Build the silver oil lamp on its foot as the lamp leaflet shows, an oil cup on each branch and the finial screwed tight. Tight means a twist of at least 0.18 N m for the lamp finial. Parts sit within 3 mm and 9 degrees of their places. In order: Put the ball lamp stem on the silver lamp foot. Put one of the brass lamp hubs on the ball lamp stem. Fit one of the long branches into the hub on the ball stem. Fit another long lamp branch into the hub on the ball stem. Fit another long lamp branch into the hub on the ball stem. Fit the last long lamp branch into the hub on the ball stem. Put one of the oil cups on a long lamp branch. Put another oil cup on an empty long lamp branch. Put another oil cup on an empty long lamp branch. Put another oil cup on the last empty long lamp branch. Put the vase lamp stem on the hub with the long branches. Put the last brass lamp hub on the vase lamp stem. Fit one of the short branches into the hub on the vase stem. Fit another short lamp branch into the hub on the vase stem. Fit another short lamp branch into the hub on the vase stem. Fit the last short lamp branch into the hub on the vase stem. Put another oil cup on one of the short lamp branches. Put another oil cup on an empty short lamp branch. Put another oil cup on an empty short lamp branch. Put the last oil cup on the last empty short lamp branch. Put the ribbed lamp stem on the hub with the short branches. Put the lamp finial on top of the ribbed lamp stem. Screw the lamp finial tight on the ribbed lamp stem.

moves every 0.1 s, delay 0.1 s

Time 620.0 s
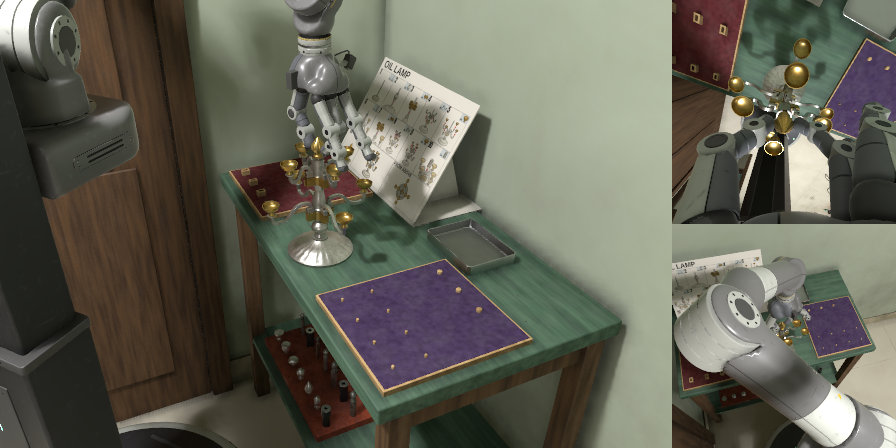C531 R492615522501600500564499423023t500476676i530608670m500522678r470598675e411490537

R500500500501537500500
R500500500501538500500
R500500500500538500500
R499500500500537500500
R499500500500537500500
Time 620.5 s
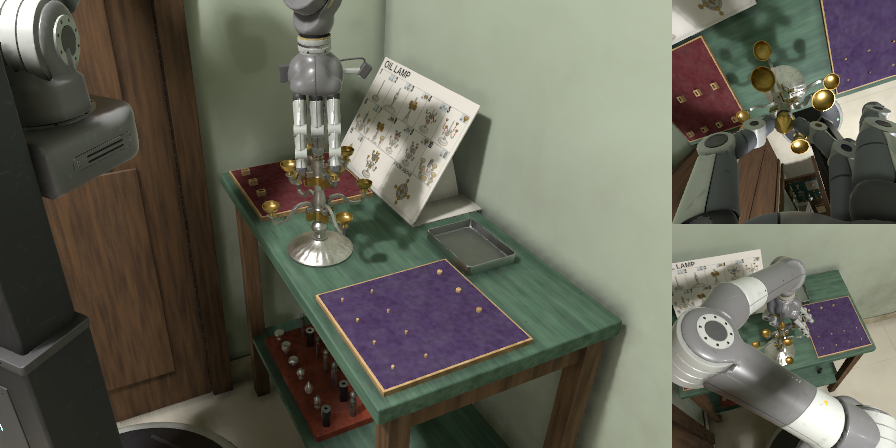C531 R492615521501600500489500401023t500476676i530608670m500522678r470598675e406503547

R500500500500537500500
R500500500501537500500
R500500500501537500500
R500500500500537500500
R500500500500538500500
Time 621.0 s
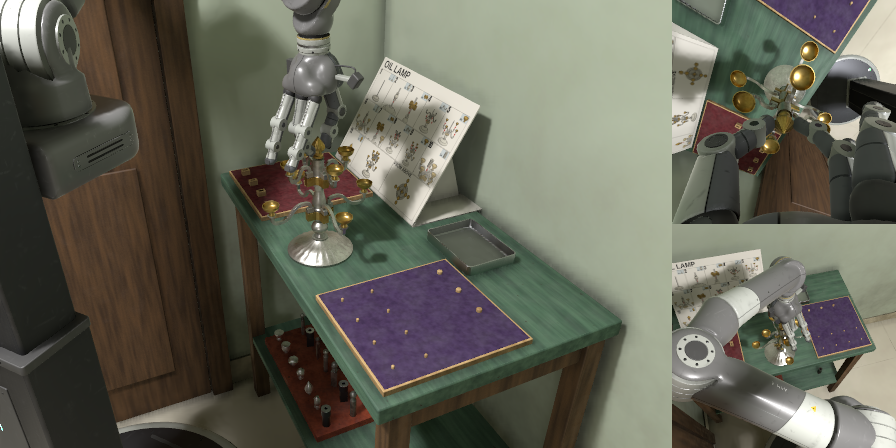C531 R492615521501600500431501427023t500476676i530608670m500522678r470598675e404512552

R501500500501538500500
R501500500501537500500
R500500500500537500500
R500500500500537501500
R500500500501537501500
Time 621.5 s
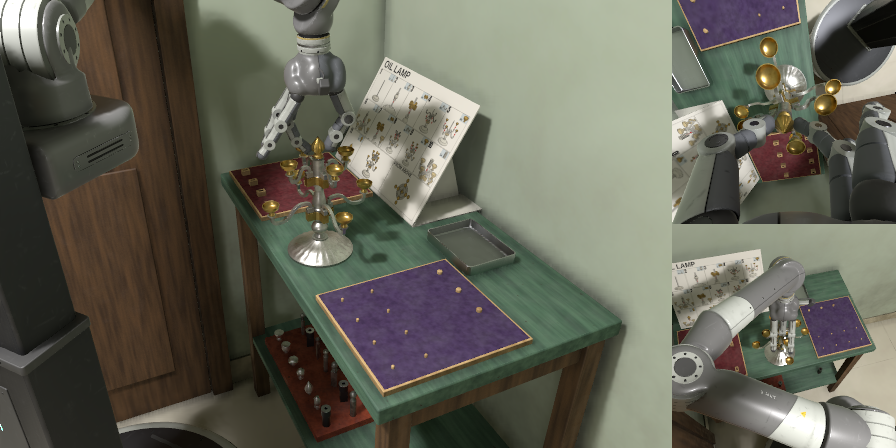C531 R492615521501600500400501492023t500476676i530608670m500522678r470598675e401525557

R500500500501537500500
R500500500500537500500
R500501500500534500500
R501501500500528500500
R500500499500524500500
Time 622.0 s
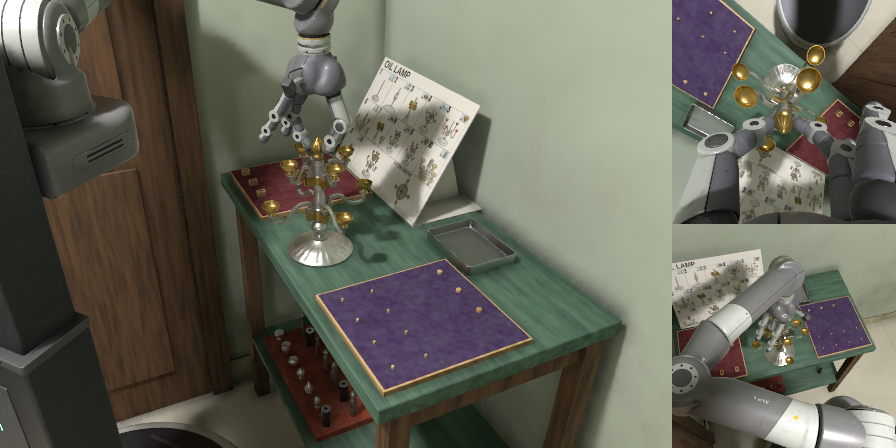C531 R492615520501600500417501556023t500476675i530608670m500522678r470598675e401537560

R500500499501522500500
R500501500501522500500
R500500500500517500500
R500500500500508500500
hold
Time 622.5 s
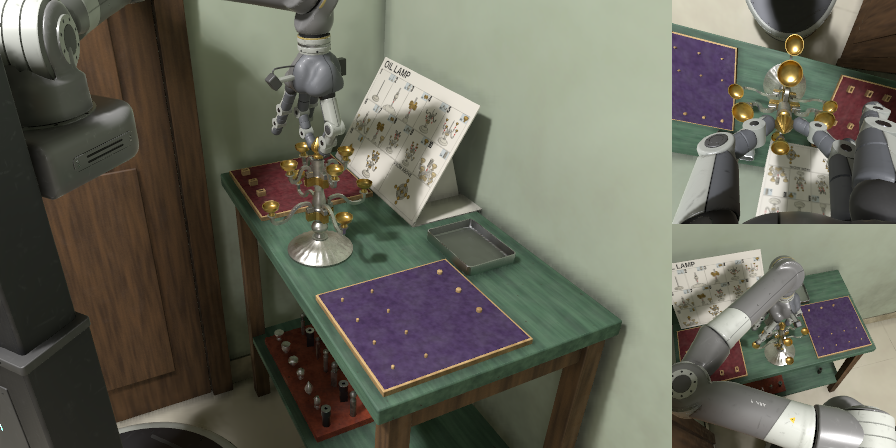C531 R492615521501600500444500583023t500476675i530608670m500522678r470598675e400544561

hold
R500500500500500500500t500504499m500493498r500500499
Rt500501500m500498500r500500499
Rt500499500m500501500r500501500
Rt500498500m500502500r500501500
Rt500497500m500503500
Rt500496500m500503500
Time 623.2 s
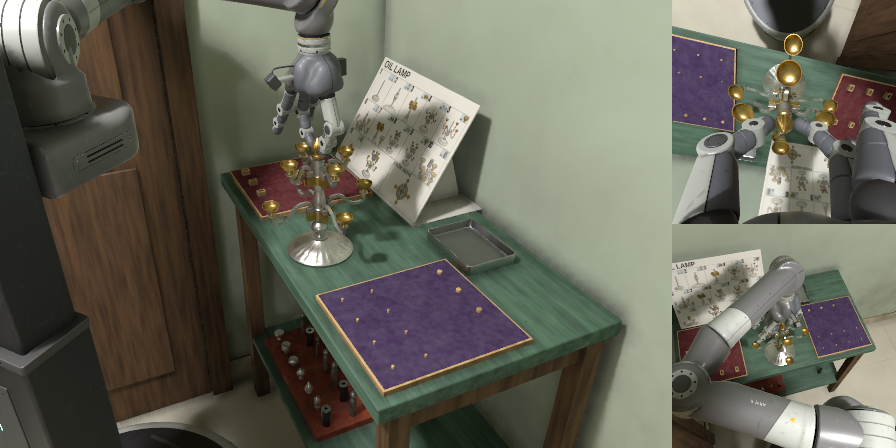C531 R492615521501600501445500583026t500474676i530608670m500524678r470599675e401544561

Rm500503500
Ri500508494r500513493
Ri500511491r500516490
Ri500511491r500513491
Ri500510492r500506495
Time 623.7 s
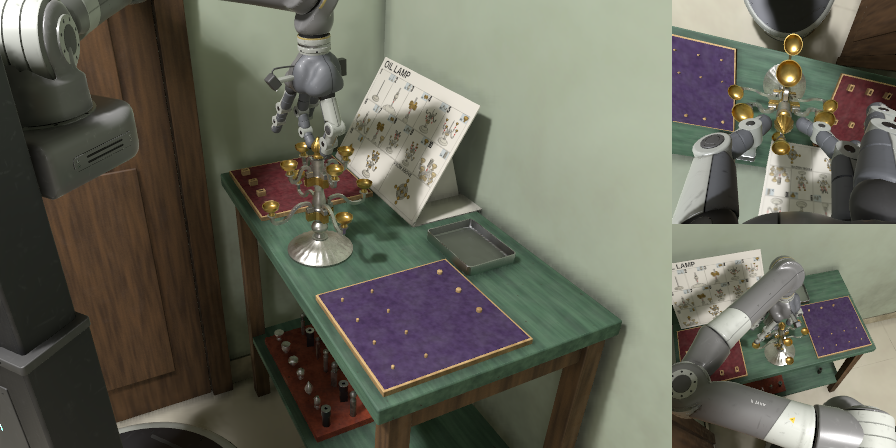C531 R492615521501600501445500583033t500471676i530614666m500527678r470610669e400544561

Rr500515488
Ri500504497
Rr500511491
Rr500504496
Ri500501499
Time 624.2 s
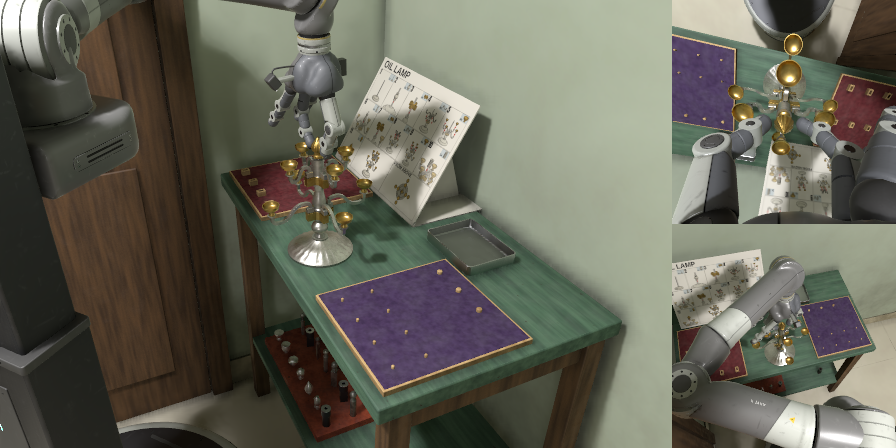C531 R492615521501600501445500583033t500471676i530624658m500527678r470623659e401544561

Rr500502498
Ri500502498r500505496
hold
Rr500502498
R500500500500498500500
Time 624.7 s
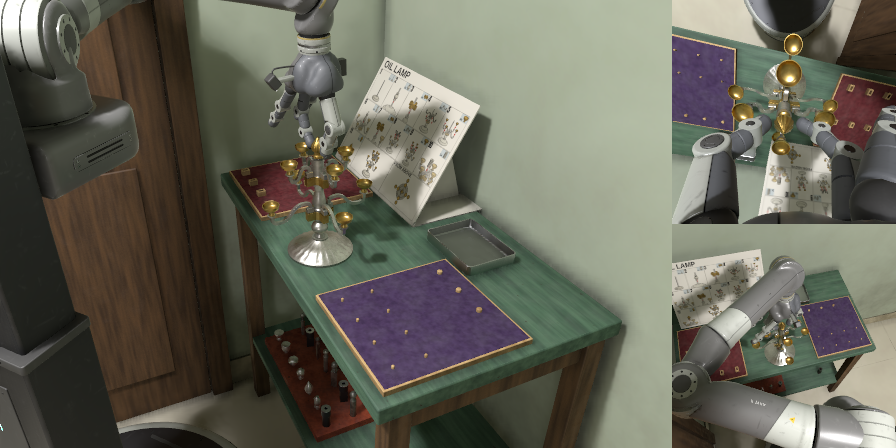C531 R492615521501600501445500583033t500471676i530623659m500527678r470624657e400544561

R500500500500487500500
R500500500500476500500
R500499499500471500500
R500500499499470500500
R500500500499470500500
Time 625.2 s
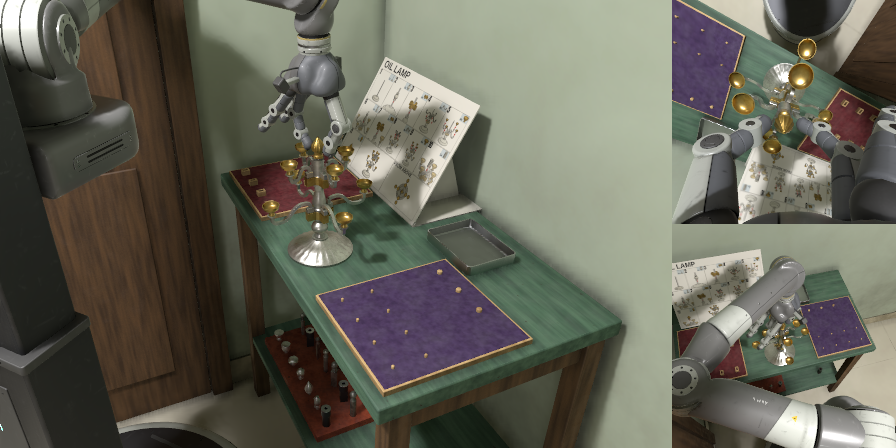C531 R492615520501600501422500562033t500471676i530623659m500527678r470624657e401538560

R500499501500470500500
R500499500500470500500
R500500500500470499500
R499500501500471499500
R499499501500471500500
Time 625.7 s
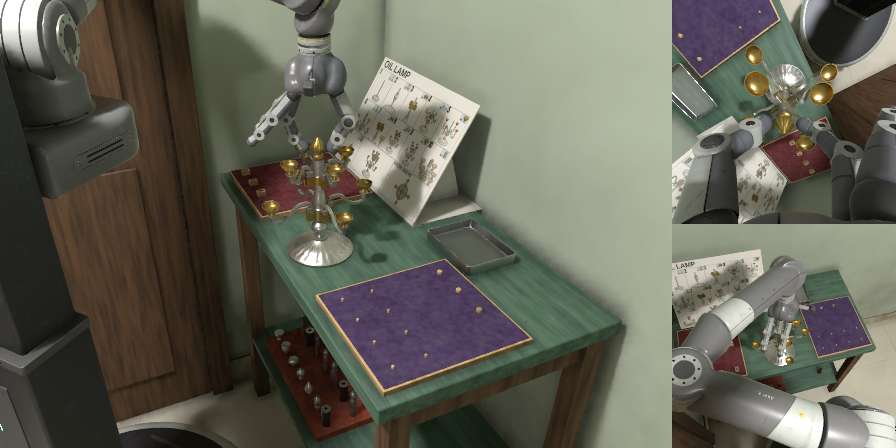C531 R492615520501600501400501508033t500471676i530623659m500527678r470624657e401527558

R500500500499470500500
R501500499499470500500
R500500499500471500500
R500499500500471500500
R500500500500470500500
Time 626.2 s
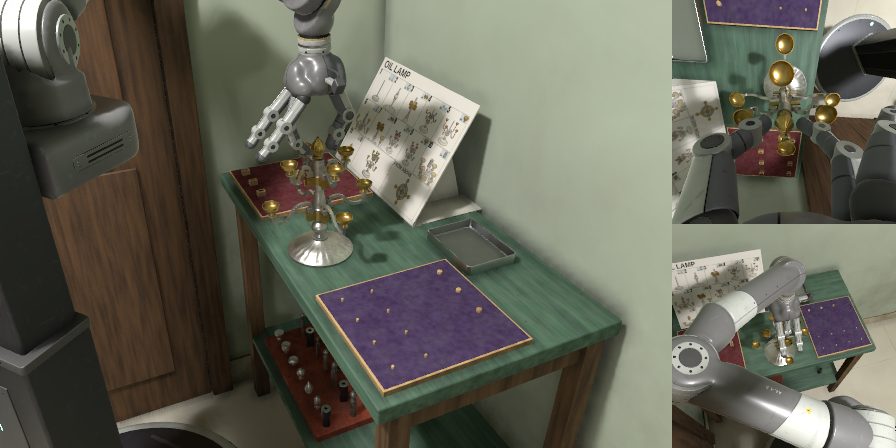C531 R492615521500600501412501453033t500471676i530623659m500527678r470624657e403517554

R500500500500470500500
R500500500500471500500
R500499499500471499500
R499499499499470499500
R499499500499470500500
